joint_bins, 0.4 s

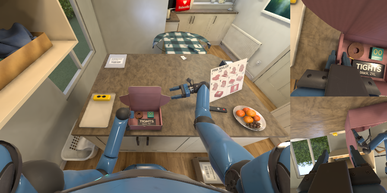R joints 20 39 53 69 -110 85, 623 -207 1072, 0 94 -35, -100 0 0, 70. L joints -17 -3 119 -7 -90 15, 489 122 975, 45 0 -89, 0 -100 0, 22. Torso joints 766. Base. Head 0 52. Camera 106 0 1686, 62 0 -78, 0 -100 0

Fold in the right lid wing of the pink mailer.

116 121 132 128 140 130 191 127 121 108 126 157 133 61 128 128 128 128 128 128
